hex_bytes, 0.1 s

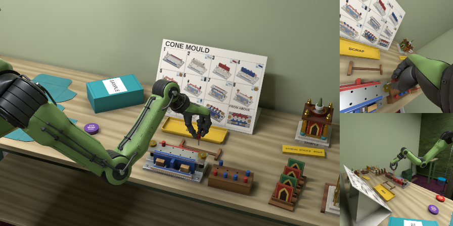R 101 1024 1344, 12 98 -14, 87 -4 50, 7, tips 15 35 124, 24 56 126, 6 58 126, -10 41 61. Base. Camera 1180, 0 57 82, 100 -1 0

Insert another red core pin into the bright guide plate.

8C978080F7E480E762FFF800800800800800800800800800800800800800800800
